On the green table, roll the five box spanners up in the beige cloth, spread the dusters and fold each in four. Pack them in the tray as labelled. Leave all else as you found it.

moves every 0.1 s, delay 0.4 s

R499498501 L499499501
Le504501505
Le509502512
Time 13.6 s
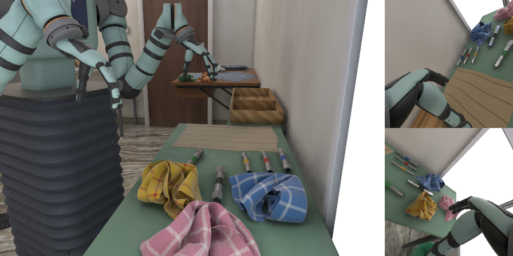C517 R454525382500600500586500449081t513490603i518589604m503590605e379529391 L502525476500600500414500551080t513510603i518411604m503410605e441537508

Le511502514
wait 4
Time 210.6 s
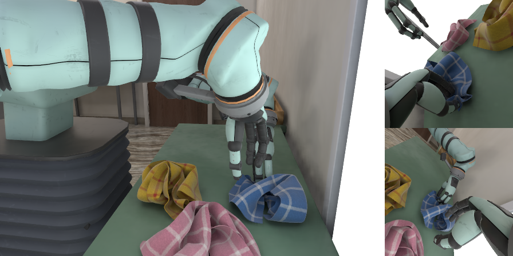C517 R517543349500600500556500583040t513513604i518566605m503566605e439498302 L531569387500600499498501600019t513476604i518445604m504443605e491530470

Lt501488498i500504499m500503499
Lt501482496i500508498m500505498
Lt502480494i500511497m500506498
Lt502482493i500512496m500507498
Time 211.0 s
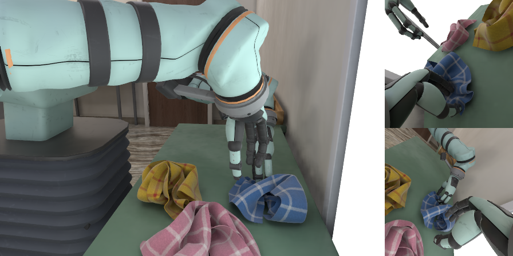C517 R517543350500600500556500583040t513513604i518566605m503566605e439498302 L531569387500600499498501600025t513481604i517443605m504441606e491530470

L499501502t501490496i500508498
Lt500496498i500505499m500502500
Lt500499500i500503500m500500501
L499502501t499502501i500501500
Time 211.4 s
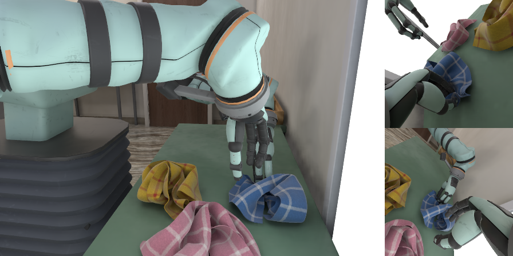C517 R517543349500600500556500583040t513513604i518566605m503566605e439498302 L531570387500600499498501600001t514463601i518450603m504447603e491530470

Lt499504502i500500501m500499501
Lt499504502i500499501
Lt499504502
Li500498501
Lt500503501m500499501
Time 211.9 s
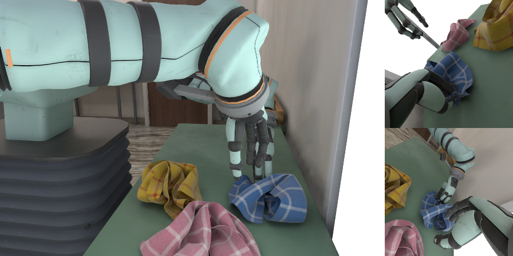C517 R517543349500600500556500583040t513513604i518566605m503566605e439498302 L531570387500600499498501600003t513466603i518451604m504449604e491530470

hold
Lt500498499i500501500m500501500
L500502502t501493497i500504499m500503499
L500501502t501490496i500506498
Lt501490496i499507498m500503499
Lt502482492i499512496m500506498
Lt503478489i499515494m500507497
Lt503476487i499517492m500507497
Lt503475486m501507497
Li498518492m501507497
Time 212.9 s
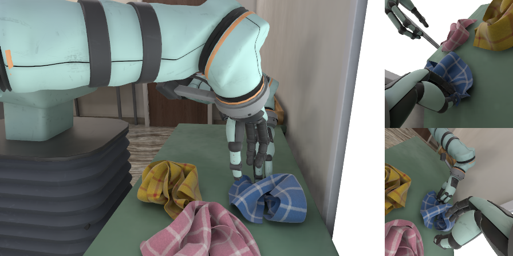C517 R517543349500600500556500583040t513513604i518566605m503566605e439498302 L531570387500600499498501600000t513465602i517453604m503452604e491530470

L498501502t503474486
Lm500508496
Lt504474485i497517491
hold
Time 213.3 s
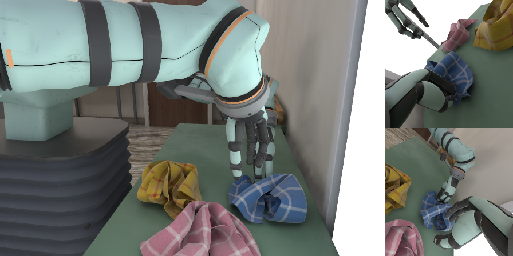C517 R518543349500600500556500583040t513513604i518566605m503566605e439498302 L532569387500600499498501600000t514464602i519453604m504453604e491530470

Li497518491
Lt505474485
L500500502
L499497503
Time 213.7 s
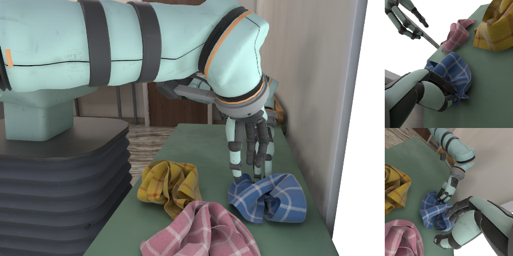C517 R517543349500600500556500583040t513513604i518566605m503566605e439498302 L531569387500600499498501600000t511463602i517454604m504454603e491530470

L499494504501500499500m500508496
L499492505
L498491507500497500500
L497492512500493500500
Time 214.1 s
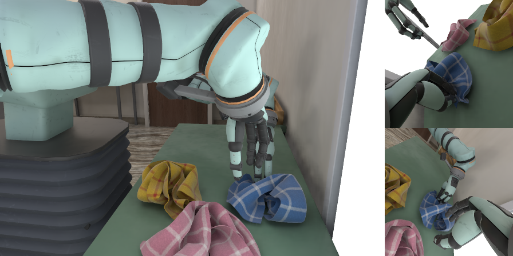C517 R518543349500600500556500583040t513513604i518566605m503566605e439498302 L531569387500600499498501600000t511462602i519456604m504454603e491530470

L497493516500490500500
L497492517500489500500
L498493517500489500500
L498493516500489500500
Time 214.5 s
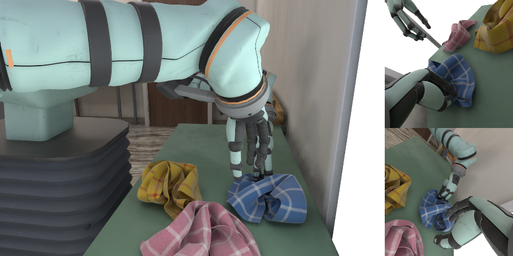C517 R517543349500600500556500583040t513513604i518566605m503566605e438498302 L531566391500600500493500600000t511462602i518457603m503453603e492531474

L497493516500489501500
L497493516500489501500
L498495513500491500500
L499497507
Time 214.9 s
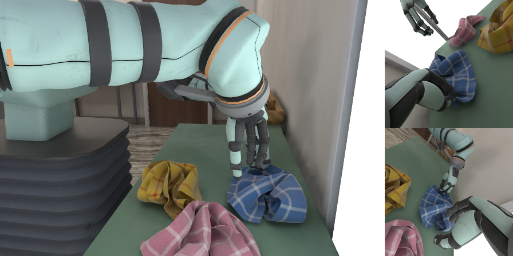C517 R518543349500600500556500583040t513513604i518566605m503566605e438498302 L530564398501600500476500597000t511462602i518457603m502454603e491534483

hold
hold
R502506506503494498500t500501500
R504513512507489497500
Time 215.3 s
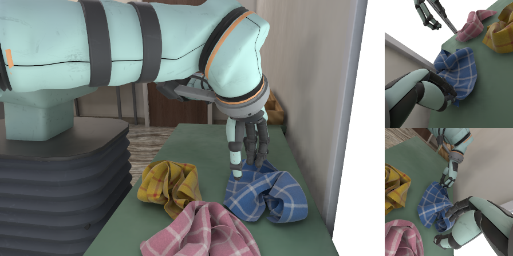C517 R517543350500600500556500583040t513513604i518566605m503566605e438498302 L530562403500600500464500593000t511462602i518457603m502453603e491535488

R506516514508487497500i500499500m500499500
R507516514508487496500t500499500i500500501m500501500
R506516514508487496500t500504500i500497500m500499500
R505515514508488496500t500501500i500498500
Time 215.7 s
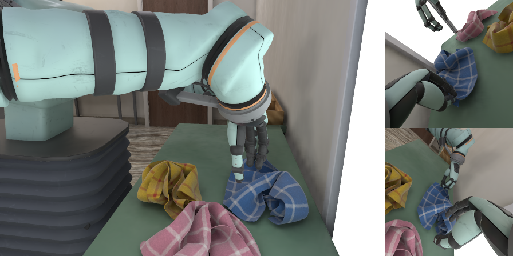C517 R519547353502600507546492588040t513514604i518566605m503566605e440502303 L530562402500600501464500593000t511462602i518457603m502453603e491535488

R505515514508488497500t500504500i500497499m500498500
R506515513507488497500t500499500i500501500m500499500
R504514510504492498500i500501500
R501513506501496499500
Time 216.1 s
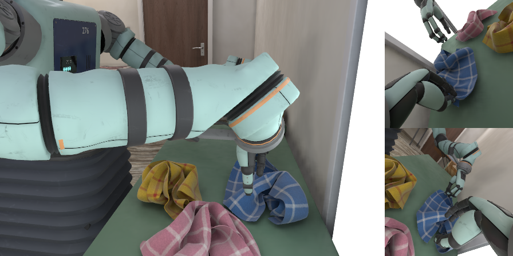C517 R522554358505598519530480593037t513516604i518564605m503565605e445512308 L530562402500600501464500593000t511462602i518457603m502453603e491535488

R499512503500498499500
R499511503500498500500
R499509503499499500500
R500506502497500500500
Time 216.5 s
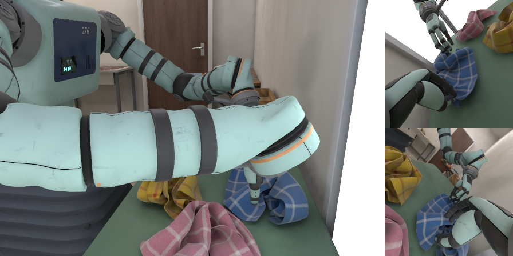C517 R524562362505596527516473595037t513515604i518564605m503564605e450519314 L530562402500600501464500593000t511462602i518457603m502453603e491535488

R500505502
R499504502497500500500
R499503502494500501500
R499501502491500501500
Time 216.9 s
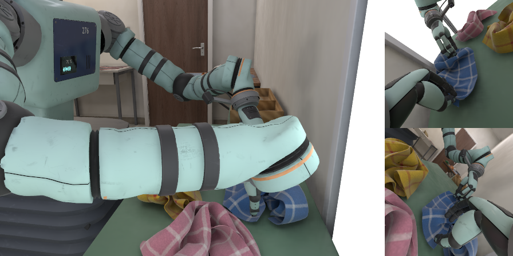C517 R524566363504597525515475596037t513515604i518564605m503564605e451522315 L530562402500600501464500593000t511462602i518457603m502454603e491535488

R499500503489500501500
R499500503489500502500
R499500503490500502500
R500500503491500501500
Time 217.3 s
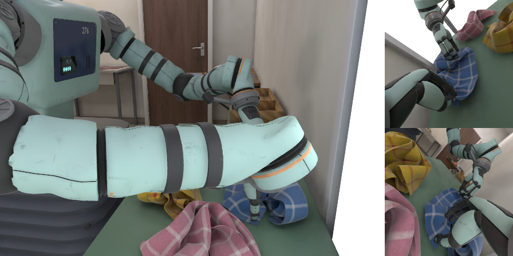C517 R524568363503599515515485598037t513515604i518564605m503564605e452521316 L530562402500600501464500593000t511462602i518457603m502454603e491535488

R500500502494500501500
hold
hold
Rm500500501
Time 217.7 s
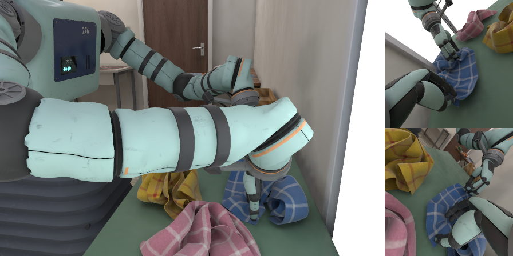C517 R524569364500600502515498599037t513515604i518564605m503564605e455517316 L530562402500600501464500593000t511462602i518457603m502454603e491535488

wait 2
R499501501
Rm500501500
R499501500
hold
Rt500501500i500499500m500500501
R499501501t500505500i500497500m500499500
Rt501512498i500493499m500497499
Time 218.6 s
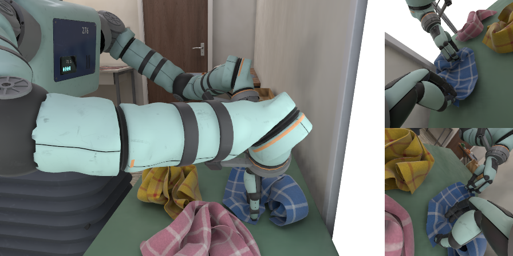C517 R524569364500600500515500599036t513515604i518564605m504564605e455517317 L530562402500600500464500593000t511462602i518457603m502454603e491535488

Rt501517496i500489498m500494499
R499501500t501514497
R499501501t500507499m500496500
Rt500499501i500499500m500498501
Rt499496502i500501501
R499501500i500501501m500499501
